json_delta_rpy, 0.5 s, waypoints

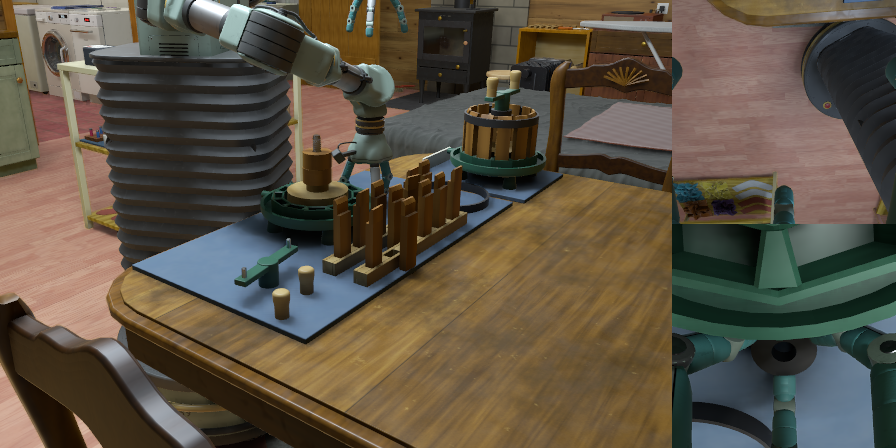R 467 -208 727, 0 0 -100, -41 91 1, 40, tips 0 -28 146, 24 13 146, -24 15 146. L 414 198 1044, 0 0 -100, 0 -100 0, 142, tips 0 82 147, 71 -41 147, -71 -41 147. Base. Camera 664 -1477 1186, -19 91 -37, 98 20 -1

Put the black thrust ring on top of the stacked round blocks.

{"right": {"position": {"x": -2.3, "y": -4.0, "z": 79.7}, "grip": 0.18, "thumb": {"thumb_x": 0.0, "thumb_y": 12.7, "thumb_z": -4.6}, "index": {"index_x": -15.0, "index_y": -8.0, "index_z": -6.7}, "middle": {"middle_x": 16.6, "middle_y": -10.1, "middle_z": -7.2}}, "left": {"position": {"x": -0.1, "y": -0.1, "z": 0.1}, "rotation": {"roll": 0.1, "pitch": 0.1, "yaw": 0.0}}}
